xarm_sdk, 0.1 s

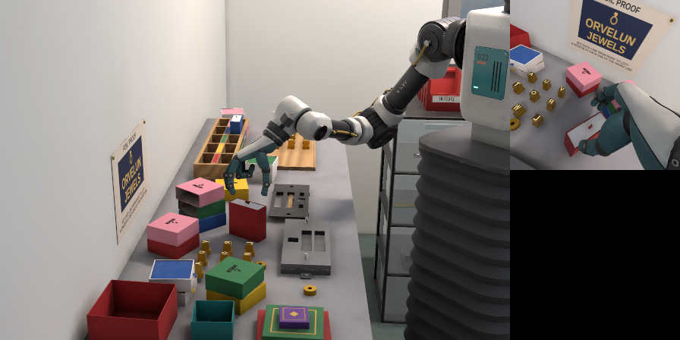R 466 -376 126, 24 26 -94, 81 -59 4, 62, tips 15 7 125, 24 84 126, 6 84 126, -10 40 66, -21 39 60. Base. Camera 1356 904 738, -55 -77 -34, -81 58 0
arm.set_servo_cartesian([465.7, -376.3, 126.4, 177.6, -20.6, 54.5])
arm.set_gripper_position(549)
arm.move_thumb(15.1, 7.1, 125.1)
arm.move_index(23.6, 83.9, 125.8)
arm.move_middle(6.2, 84.1, 125.7)
arm.move_ring(-9.9, 40.2, 66.2)
arm.move_little(-21.0, 39.3, 59.5)
base.move(0.0, 0.0, 0.0)

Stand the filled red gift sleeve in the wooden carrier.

arm.set_servo_cartesian([466.2, -376.3, 127.7, 178.3, -13.9, 68.9])
arm.set_gripper_position(530)
arm.move_thumb(15.0, 9.1, 125.0)
arm.move_index(23.7, 83.5, 125.8)
arm.move_middle(6.2, 83.6, 125.7)
arm.move_ring(-9.9, 40.1, 66.0)
arm.move_little(-20.7, 39.4, 59.6)
